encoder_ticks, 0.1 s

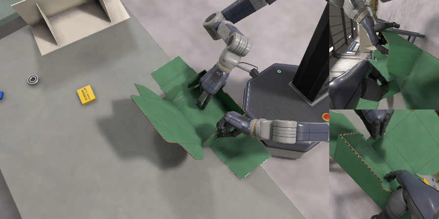R joints 13 62 -54 95 26 -99 37, 542 -40 813, 7 -10 -99, 98 21 5, 96, tips 16 -8 122, 24 106 124, 6 107 125, -10 40 66, -21 39 60. L joints 36 64 -49 79 85 -67 -83, 628 116 863, 67 -19 -72, 10 98 -17, 0, tips 14 -41 123, 16 -52 126, 7 -45 63, -10 -43 56, -22 -42 51. Torso joints 369. Base. Camera 978 466 1989, -20 -42 -88, -83 56 -8
2195,2753,1433,3134,2338,921,2463,96,16,-8,122,24,106,124,6,107,125,-10,40,66,-21,39,60,2462,2774,1486,2947,3013,1290,1106,0,14,-41,123,16,-52,126,7,-45,63,-10,-43,56,-22,-42,51,369,0,0,2048

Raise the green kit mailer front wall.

2186,2752,1436,3097,2370,912,2448,85,15,-8,122,24,106,124,10,97,127,-10,40,66,-21,39,60,2485,2741,1464,2982,3009,1314,1089,0,22,-66,111,24,-20,108,7,-45,63,-10,-44,55,-21,-41,52,367,0,0,2048
